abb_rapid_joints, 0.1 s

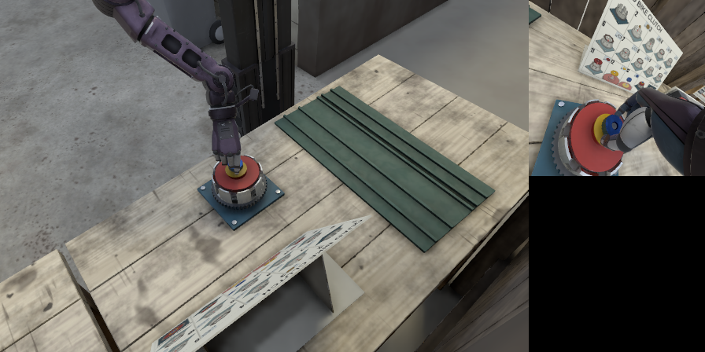R joints 51 93 -99 122 12 -48 105, 325 -412 124, -1 1 -100, 85 -53 -1, 23, tips 14 15 105, 12 63 106, 5 38 59, -9 34 52, -18 33 47. Torso joints 863. Base. Camera 842 -694 792, -51 36 -78, 63 78 -5
MoveAbsJ [50.6,93.2,-98.9,122.2,11.9,-48.3,105.1], vmax, fine, tool0;
g_MoveTo 23.3;
Set_thumb [14.1,14.5,104.6];
Set_index [11.6,63.2,105.6];
Set_middle [5.0,37.7,58.5];
Set_ring [-8.5,34.4,52.0];
Set_little [-18.2,33.5,46.8];
Set_torso [862.9];
Set_base [0.0,0.0,0.0];

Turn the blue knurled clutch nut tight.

MoveAbsJ [50.6,93.2,-98.8,122.1,12.0,-48.2,105.0], vmax, fine, tool0;
g_MoveTo 22.3;
Set_thumb [0.3,16.1,104.6];
Set_index [24.9,60.1,105.6];
Set_middle [4.9,37.7,58.2];
Set_ring [-8.6,34.5,52.2];
Set_little [-17.5,33.5,45.9];
Set_base [0.1,0.0,0.0];
